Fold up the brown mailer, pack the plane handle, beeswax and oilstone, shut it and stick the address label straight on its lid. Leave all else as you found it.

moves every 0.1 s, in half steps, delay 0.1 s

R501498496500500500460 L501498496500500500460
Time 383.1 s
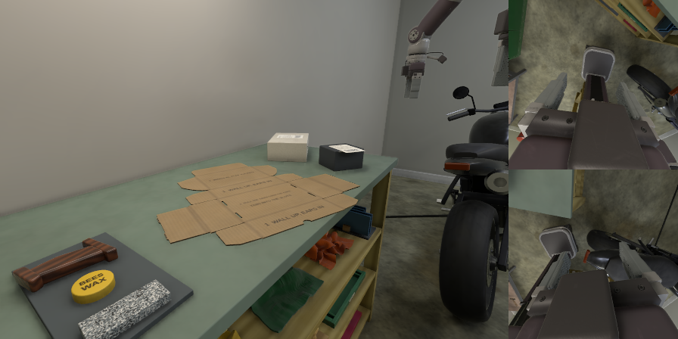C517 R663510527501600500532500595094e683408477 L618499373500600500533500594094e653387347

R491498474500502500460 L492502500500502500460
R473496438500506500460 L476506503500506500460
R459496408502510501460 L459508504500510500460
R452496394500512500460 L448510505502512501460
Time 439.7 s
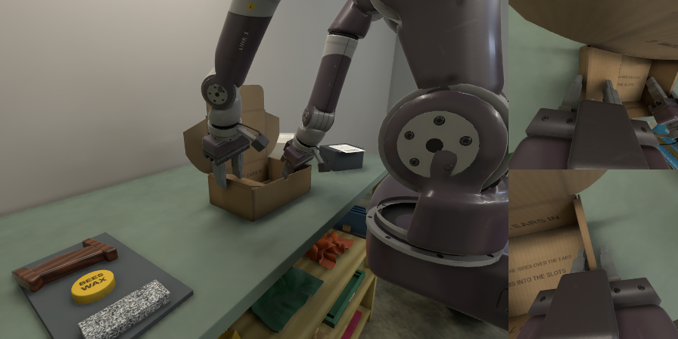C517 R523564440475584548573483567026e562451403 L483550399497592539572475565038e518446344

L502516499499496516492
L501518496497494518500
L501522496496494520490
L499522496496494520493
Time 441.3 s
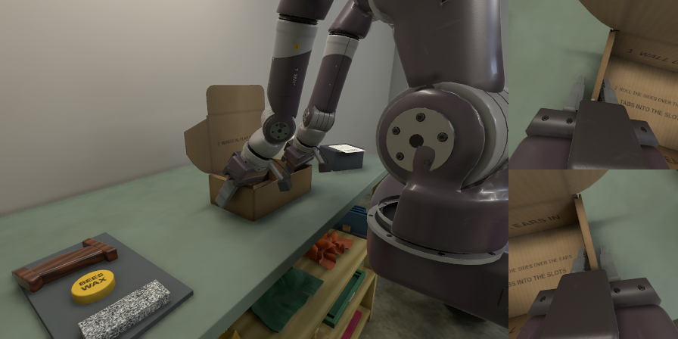C517 R523564440475584549573483566026e562452403 L480563394449583522560516579031e524452356

L494522492
L493526494
L493528494
L493526494
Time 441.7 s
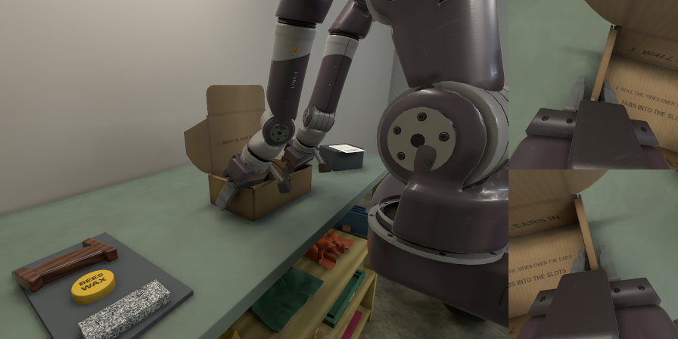C517 R523564440475584549573483566026e561452403 L480564394449584521559516579032e523453357

hold
hold
hold
R502498507504502501510 L495506496502500507504
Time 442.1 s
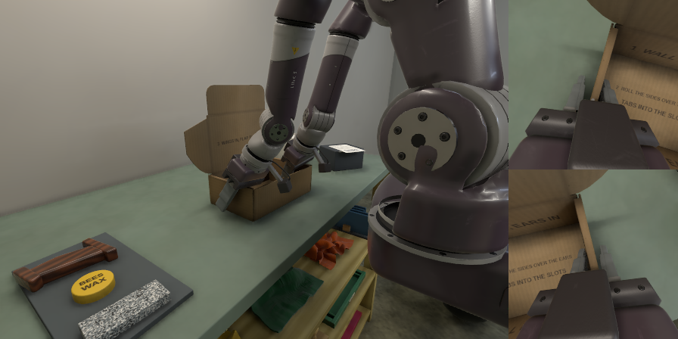C517 R523564440475584549573483566026e561452403 L480565393450584520560516579032e523453357

R505492510504506501526 L497490497502500507520
R504492507 L496486499
hold
hold
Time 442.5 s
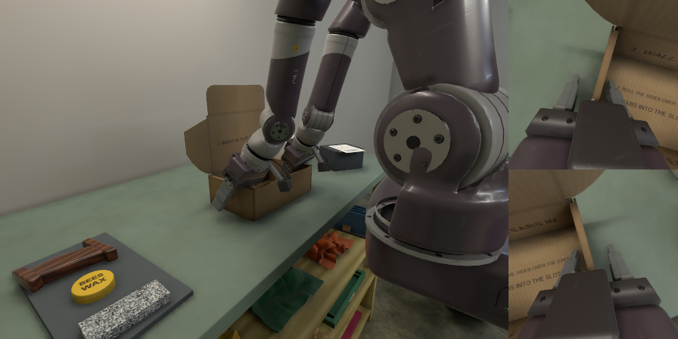C517 R524563441477583551575482564052e562451403 L479563393449583520559517579052e524452356

hold
R502498501499500502500
L500498500
hold
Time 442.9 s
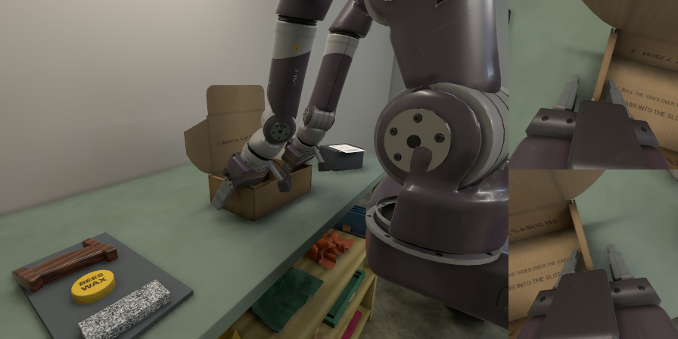C517 R524563442476583551575483564052e563451403 L479563393448583521559517579052e524452356

Re500502500 Le502504494
R501494498 L502494499
R502486499e500488500 L502484499e500488500
R502474499e498476501 L501474498e497476503
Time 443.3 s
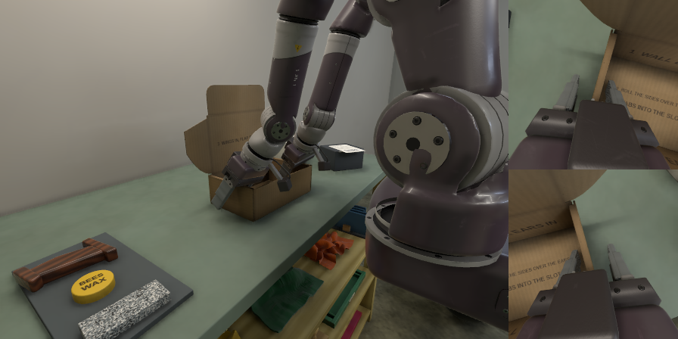C517 R524562442476583551575483564052e563450403 L479561393448583521559517579052e525451355

R502466499e496468501 L500466500e497466503
R501458498e498460499 L502460499e498460501
R501450498e502452501 L502450499e500452500
R502444499e504448499 L501442498e501448496
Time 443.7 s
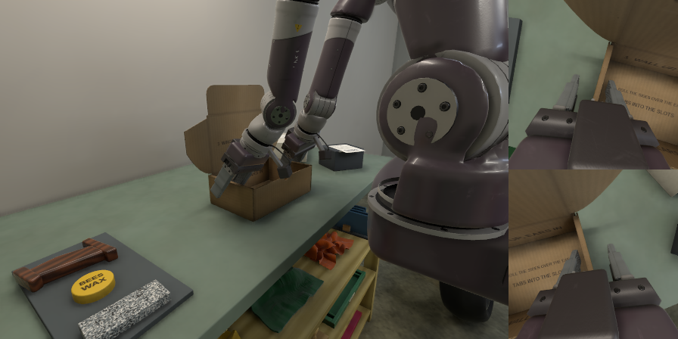C517 R524553442476583551575483564052e563441403 L479553393448583521559517579052e525442355

R502444501e504448499 L500444500e501448496
R500452500e500456500 L502454501e500456500
R500456500e498458499 L502456501e499458502
R501458498e498458499 L501456498e498456501
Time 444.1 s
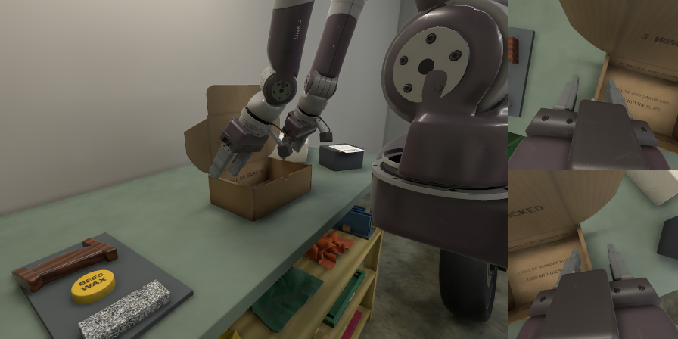C517 R524542442476583551575483564052e564430403 L479542393448583521559517579052e525432355

R502456499e498456499 L501454498e498456501
R502454499e498456499 L502456499e500458500
R502454499e500456500 L502454499e500456500
R501456498e500458500 L502454499e500456500
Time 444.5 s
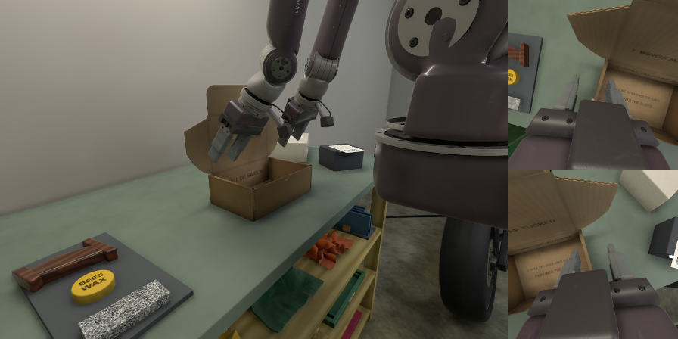C517 R524532442476583551575483564052e564421403 L479532393448583521559517579052e525422355

R501458498e498460501 L501458498e498458501
R502458499e498458501 L501458498e498460501
R502458499e498458501 L501458498e499458502
R502454499e500456500 L502454499e500456500
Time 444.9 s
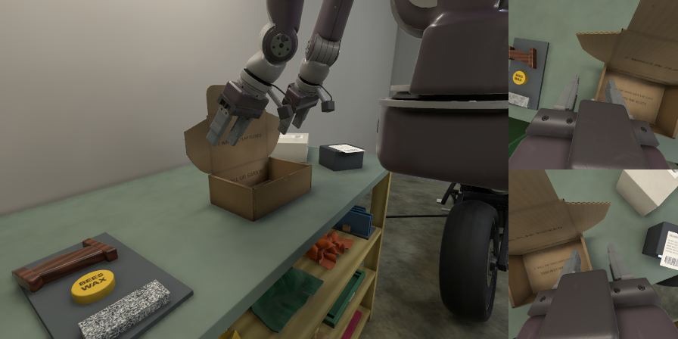C517 R524523442476583551575483564052e564411403 L479523393448583521559517579052e525413355

R501454498e500456500 L502454499e500456500
R501454498e500458500 L502454499e500456500
R500456500e500458500 L502456499e499458502
R502458499e498460501 L502460499e498460501
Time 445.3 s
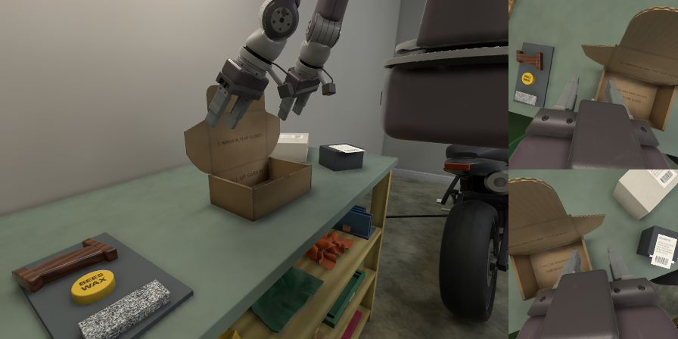C517 R524514442476583551575483564052e564402403 L479513393448583521559517579052e525403355

R502458499e498460501 L501460498e498460501
R502462499e495462503 L501462498e497462503
R502470499e491470503 L502470499e496470505
R502480499e493480502 L502480501e497480503
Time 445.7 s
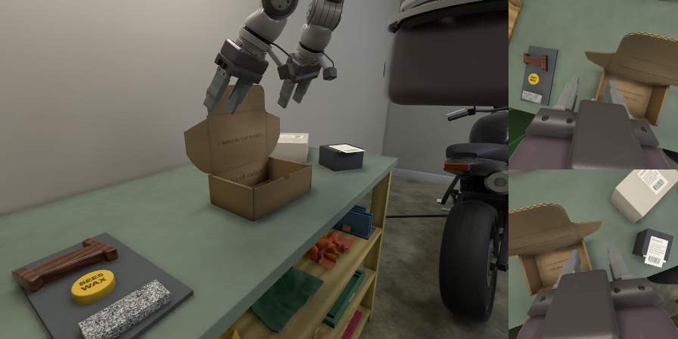C517 R524506442476583551575483564052e563394403 L479505393448583521559517579052e525395355

hold
hold
hold
hold
hold
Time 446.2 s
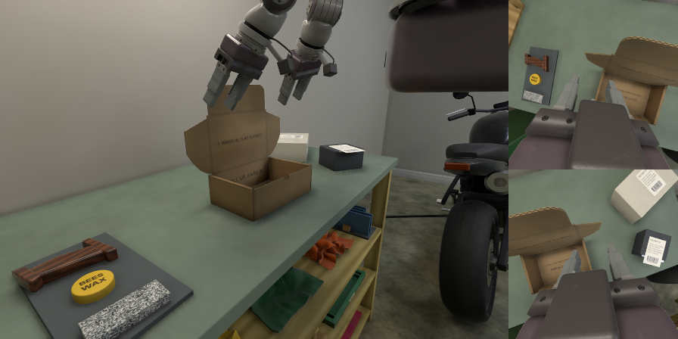C517 R524505442476583551575483564052e563393403 L479505393448583521559517579052e524395356

R532504512500500500488 L471514471504480495512
R565514526 L440532442505460489500
R584520533 L421542428507450485500
R590520535 L418544425508448486500
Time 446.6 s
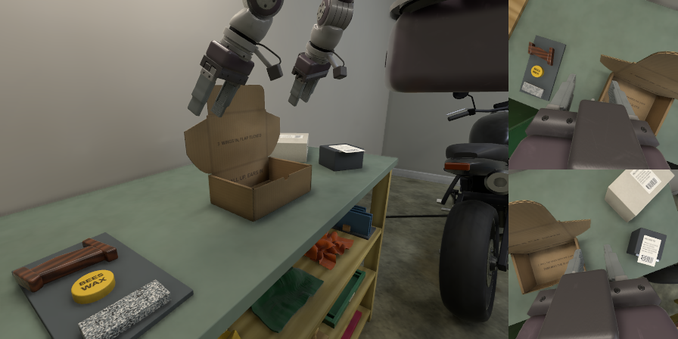C517 R535508446476583550575483564040e568394408 L469511384450586512540511591064e516398355

R594520534 L415546420508444486500
R596520535 L416544418508444486500
R596522535 L416546418509444484500
R592520534502500499500 L415546420508444486500
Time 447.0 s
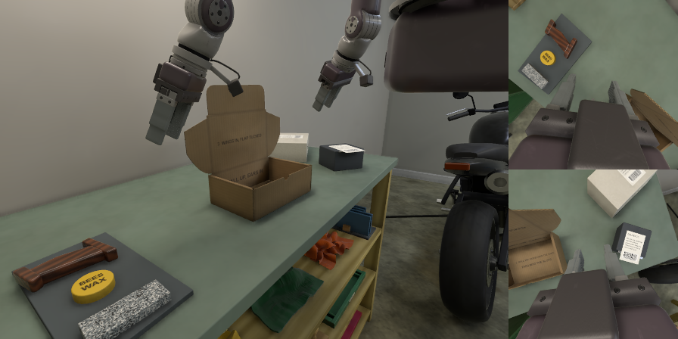C517 R555513454475583550575484564040e577396417 L450521367459591498501502600064e498406351

R583518531 L415546420507442485500
R568514524 L417546423507442485500
R540508514501502498500 L419546423508444486500
L420546426508446486500
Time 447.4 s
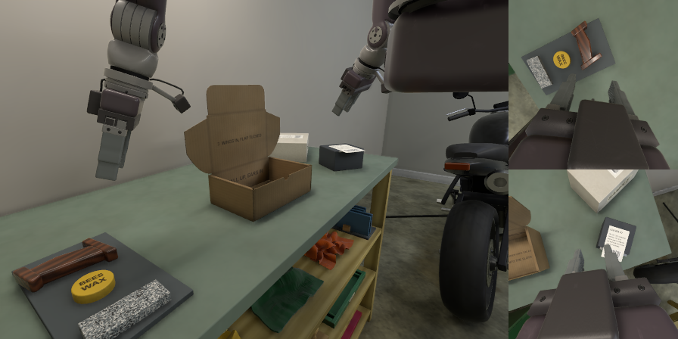C517 R569516459475583550575484564040e586399425 L432532351473596489460500592064e481417344

L426558432508450488500
L438572444507458490500
L462578466504476495500
L487578488
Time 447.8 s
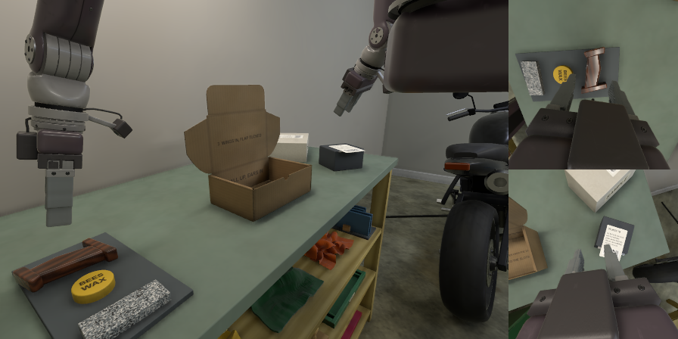C517 R568516459476583551575483564040e585399425 L419547340485598487435501576064e471436336

L501548498
L504516501501500502500
hold
hold
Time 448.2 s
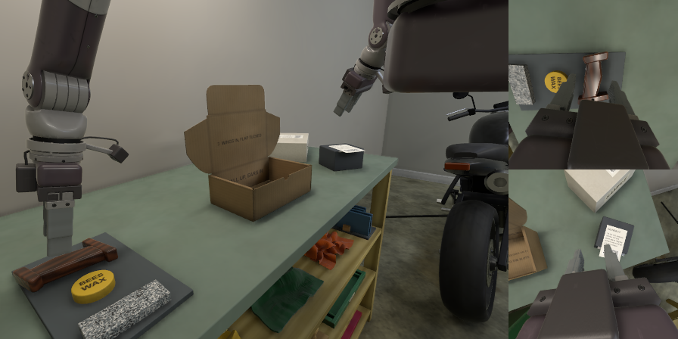C517 R569516459476583551575483564040e585399425 L419553340484598487435500576064e470442336

L502518501
L501540502
L503542503498500501500
L501532502
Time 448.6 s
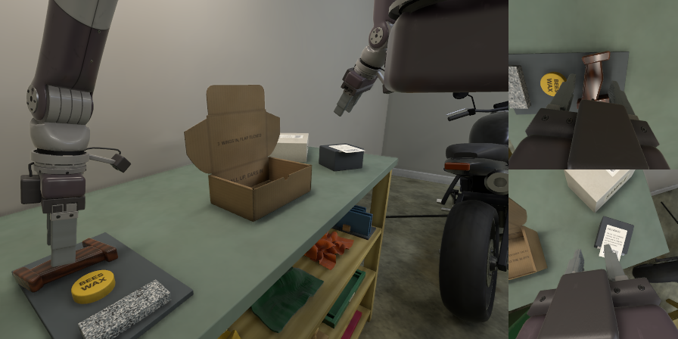C517 R569516459476583551575483564040e585399425 L419560340484598486435500576064e469448337

L502526501
L502524501502500501492
L502514499
L502504499500500500492
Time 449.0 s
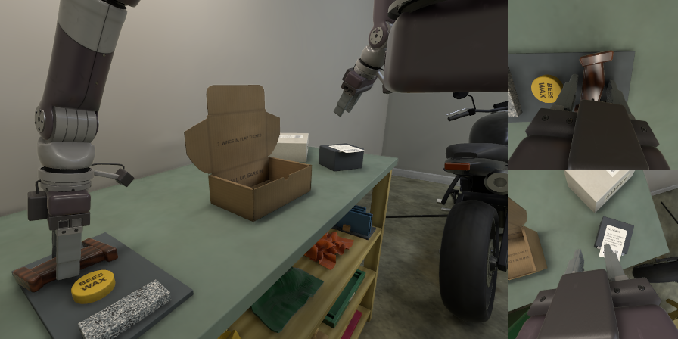C517 R569516459476583551575483564040e585399425 L419565340484598486435500576056e469454337

hold
L502496501499500502492
L502496501
L502498501500500500492
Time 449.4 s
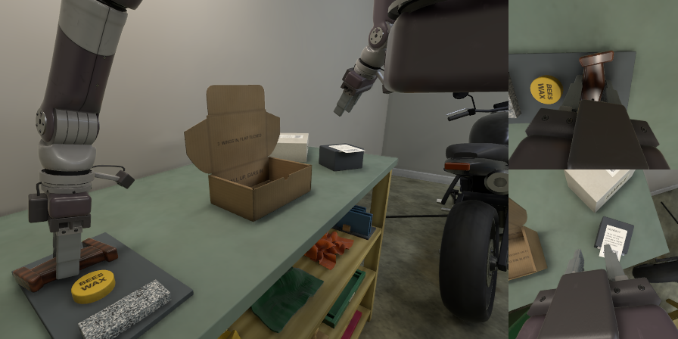C517 R569516459476583551575483564040e585399425 L419565340484598486434500576040e469453337

hold
L502490499
L506460502500502500500
L515428507500506500500
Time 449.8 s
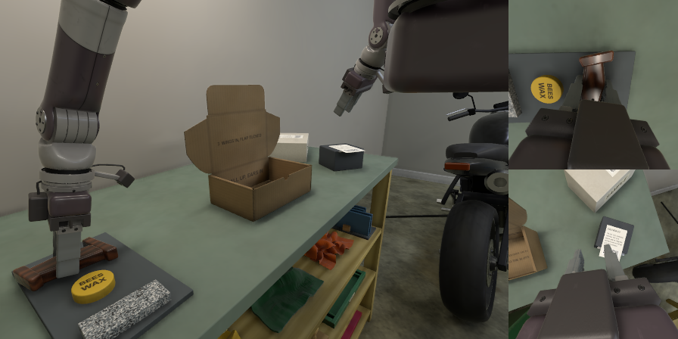C517 R568516459476583551575483564040e585399425 L420560341483598486436500576039e469450337

L546428522500522500500
L580446539500536500500
L598458550498546499500
L602466551499548498500
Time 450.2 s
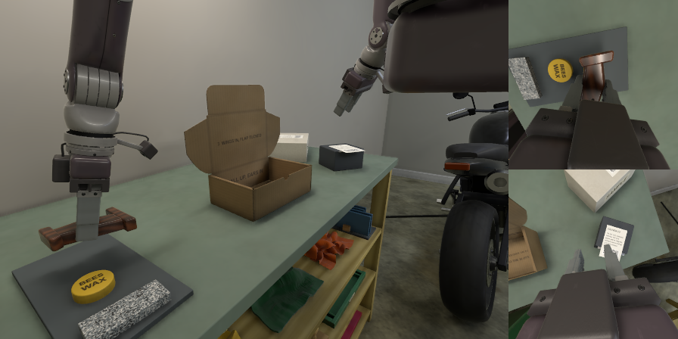C517 R569516459476583551575483564040e585399425 L433550348480597490455500589039e474432343

L603472552501548498500
L607472553501548498500
L609472554501550498500
L607474553501550498500
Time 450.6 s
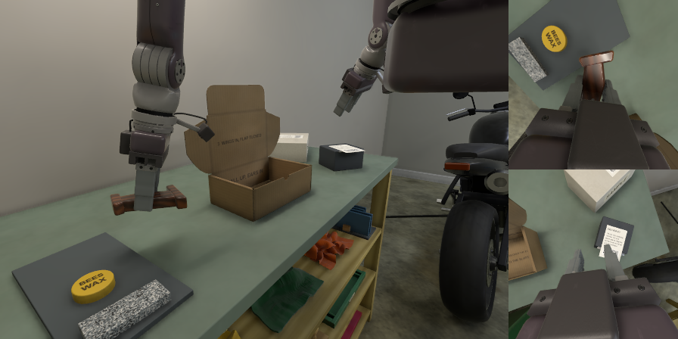C517 R569516459476583551575483564040e585399425 L454544360478598498489500599039e487422350

L603478560501552498500
L594482568499556498500
L580490576499558498500
L567496585501560498500
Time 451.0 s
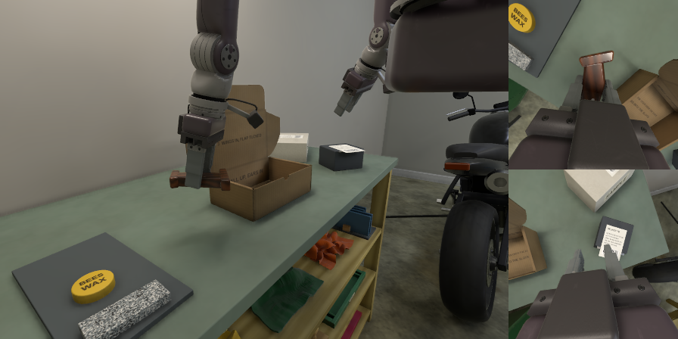C517 R569516459476583551575483564040e585399425 L474540374479598505529501596039e501418357

L557500588501560498500
L553500589500562500500
L552500591502562501500
L551500588502558499500
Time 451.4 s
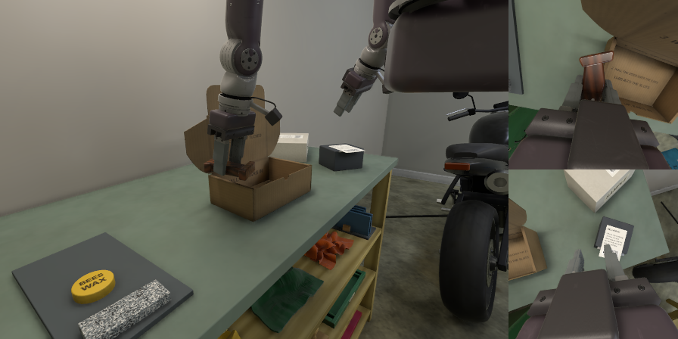C517 R569516459476583551575483564040e585399425 L485540393484598513568501573039e508418368

L544502578500552500500
L535502563500542500500
L520500537502526499500
hold
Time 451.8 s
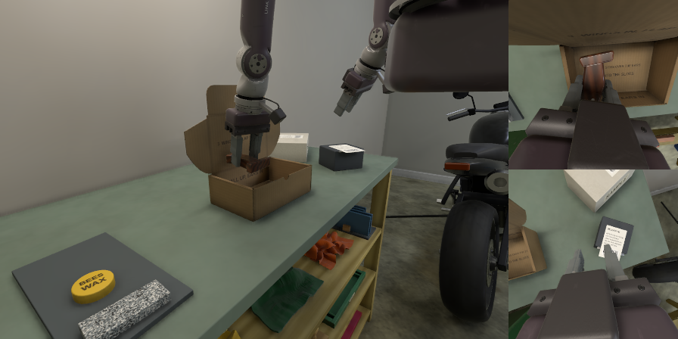C517 R569516460476583550575483564040e585399425 L493541407489598517587501550039e510419376

L500496500
hold
hold
hold
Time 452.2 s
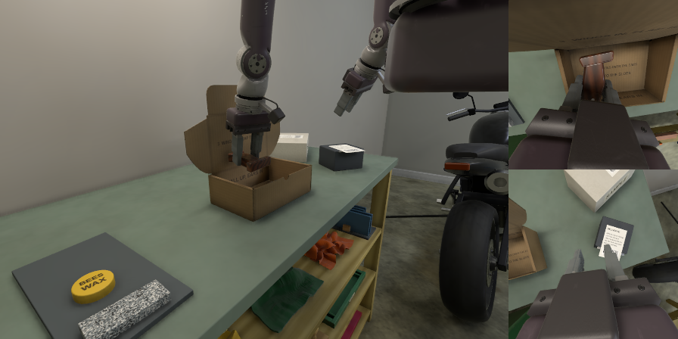C517 R569516459476583551575483564040e585399425 L492541407490598518587500549039e510419376

hold
L503534497
L504568495
L503586497
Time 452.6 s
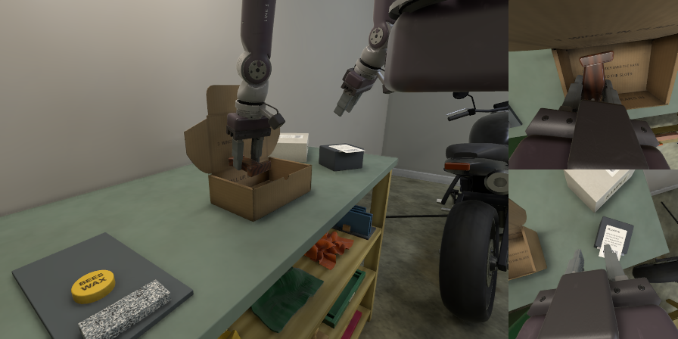C517 R569516459476583551575483564040e585399425 L493549407490598518587500549039e510426376

L501584498
L501568498
L501546498
L501528498
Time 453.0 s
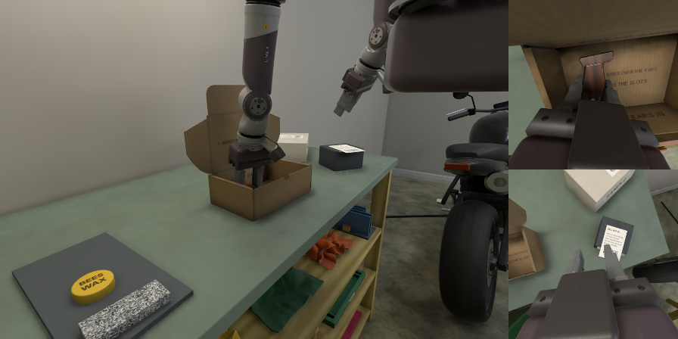C517 R569516459476583550575483564040e585399425 L493564407490598518587500549039e511441376

L501520498499500502520
L501512496
hold
hold
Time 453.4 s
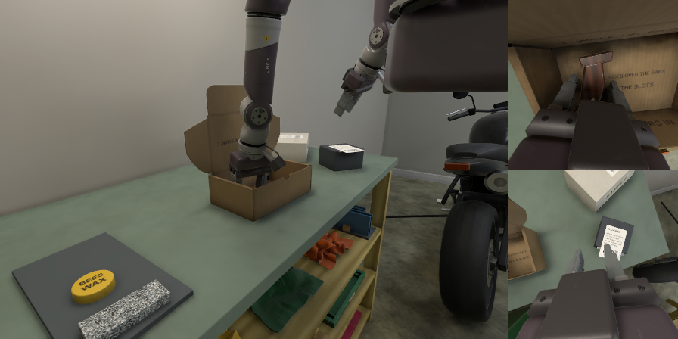C517 R569516459476583551575483564040e585399425 L493567407489598518587501549059e511444377

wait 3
L501456498
L499414498502500501516
L496392493
L490394478500496500500
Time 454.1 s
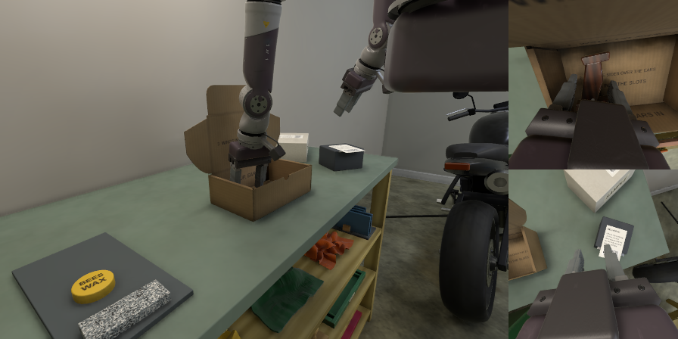C517 R569516460476583550575483564040e585399425 L492555407489598518587501549075e511430375

L466426446500486500500
L442466416501478502500
L430492400503474503500
L427498395503472505500
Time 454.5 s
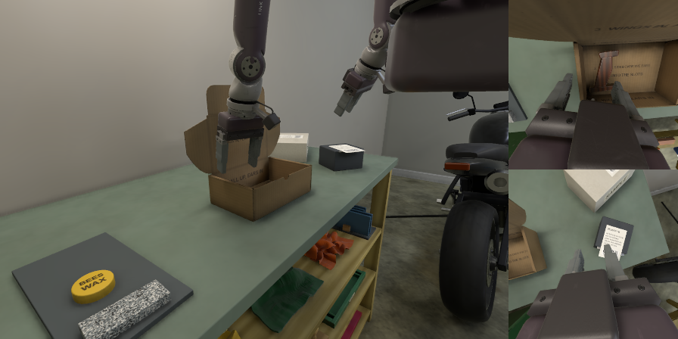C517 R569516460476583550575483564040e585399425 L484542394486597518581501559075e507421362

L429500395503472505500
L428502397503472505500
L428502397503472505500
L428500397503472505500
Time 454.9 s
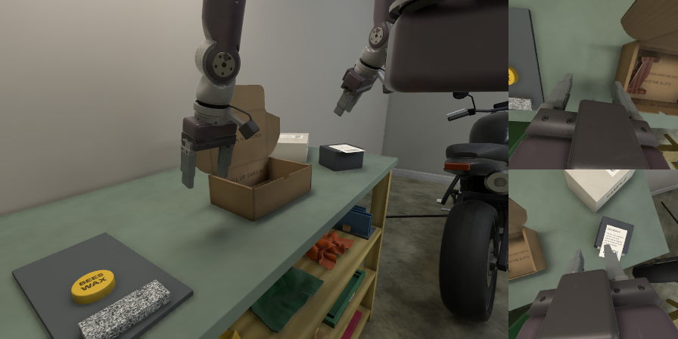C517 R569516459476583550575483564040e585399425 L468542373480596518568501574075e503424345

L427500397503472505500
L427502397500474506500
L429502395501474504500e464510445
Re501500496 L427500395503472505500e458508444
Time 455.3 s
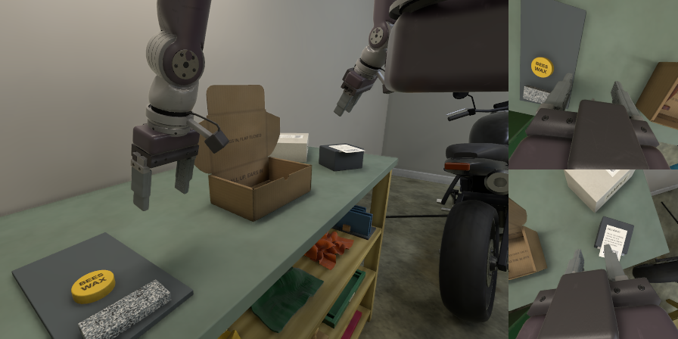C517 R569516459476583551575483564040e585399425 L453543352474595515552501585075e496426331

L428504397503472505500
L435512403501474504500
L456534432501482504500
L479554466499490504500
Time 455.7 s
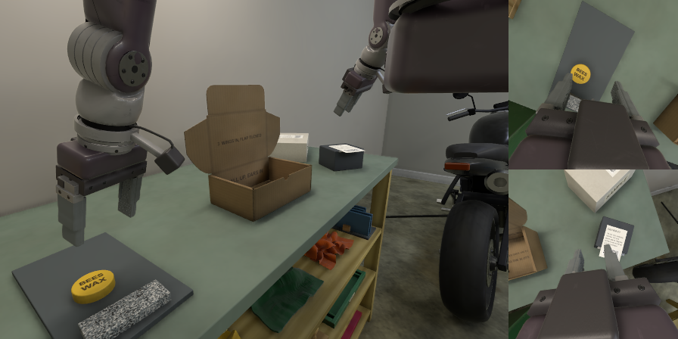C517 R569516459476583551575483564040e586399425 L438545332469594512535499594075e489431321

L495540490
L501514498
hold
hold
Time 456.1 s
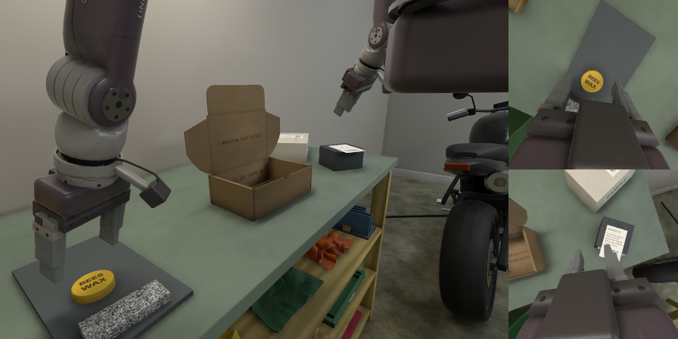C517 R568516459476583551575483564040e586399425 L437553329468594511533500594075e489437320

L502518499502500501500
L504540499
L504542499
L502532501
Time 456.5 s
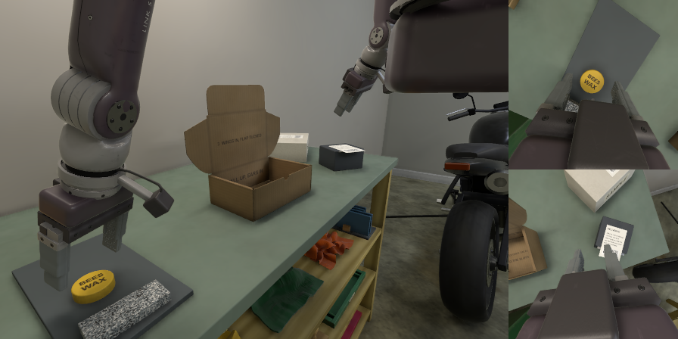C517 R569516459476583551575483564040e586399425 L437558329468594512533500594075e489444320

L502528499
L502524499499500502495
L502514499
hold
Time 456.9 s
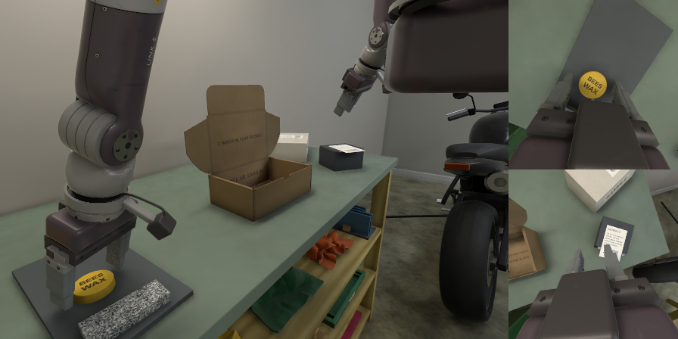C517 R569516459476583551575483564040e586399425 L437564329467594512533500594070e489449320

L502498501500500500495
hold
L502498501500500500495
hold
